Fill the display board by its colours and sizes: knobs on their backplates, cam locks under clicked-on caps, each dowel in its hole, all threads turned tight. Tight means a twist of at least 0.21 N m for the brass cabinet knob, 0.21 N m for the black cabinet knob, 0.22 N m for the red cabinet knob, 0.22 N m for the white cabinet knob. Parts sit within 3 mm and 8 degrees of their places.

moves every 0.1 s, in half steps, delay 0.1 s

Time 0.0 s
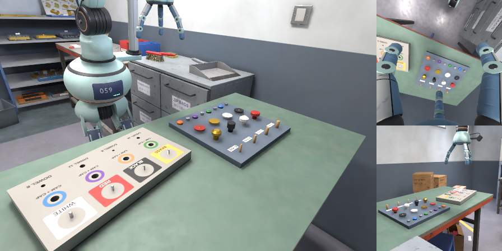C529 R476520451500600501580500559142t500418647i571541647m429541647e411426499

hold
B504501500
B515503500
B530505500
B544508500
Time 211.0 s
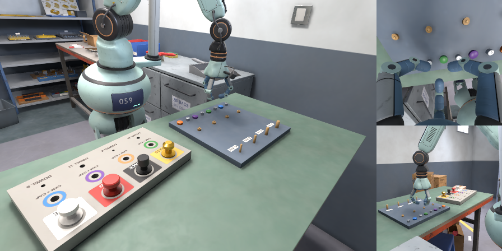C529 R528578450499600500400499495035t500474632i522513632m478513632e480445462

R510536523500484500500
R507532513500486500500
R505526508502488498500
R500516504502492500500
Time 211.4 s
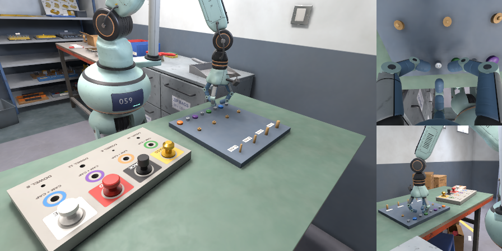C529 R531587457500600499402500480035t500474632i522513632m478513632e486450463

hold
hold
R500500500
R500502500t500505500i496498500m504497500
R500508500
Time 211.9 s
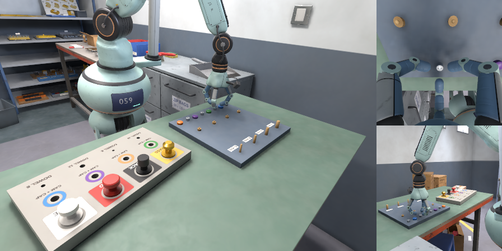C529 R531589458500600500403500477035t500474632i522513632m478513632e488451463

R498512498t500505500i496498500m504497500
R498512498t500503500i496497500m504498500
R500510500t500503500i496497500m504498500
Rt500503500i496497500m504498500
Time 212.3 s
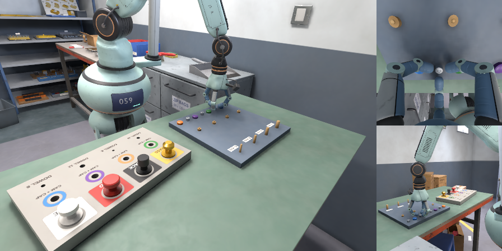C529 R531591457500600500403500477023t500480632i517510633m483510633e489452463

R500502500t500503500i496498500m504498500
Rt500504500i495498500m504498500
Rt500504500i495498500m504498500
Rt500504500i496498500m504497500
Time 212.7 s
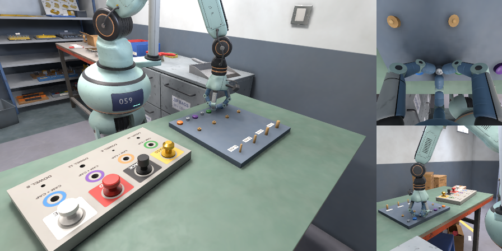C529 R531592457500600500403500477013t500484633i512507633m488507633e489453463

Rt500504500i499500500m501500500
Rt500501499i497498498m503498498
R500500500t500502498i495497496m505497496
R500494500
R500488500t500502498
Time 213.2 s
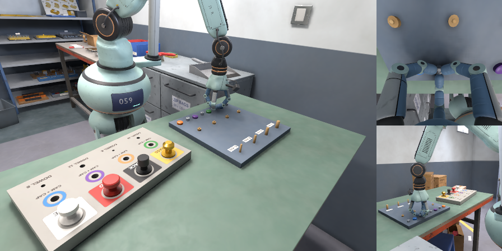C529 R531592457500600500403500477009t500486632i510506632m489506633e489453463

R498474496t500503498
R491464487t500504497i495497496m505497496
R468468461t500505497i494496496m506496496
R448476432
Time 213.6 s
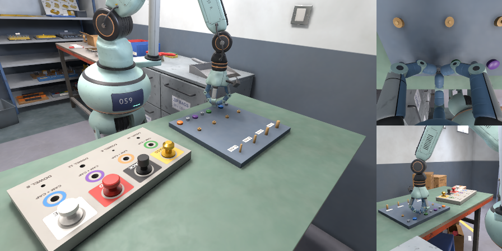C529 R530586456500600500403500477009t500486632i510506632m489506632e486449463

R438482417t500506496i493496495m507495495
R436488413i492495494m508495494
R434492411498500500500
R434492411t500507495i491495493m510495493
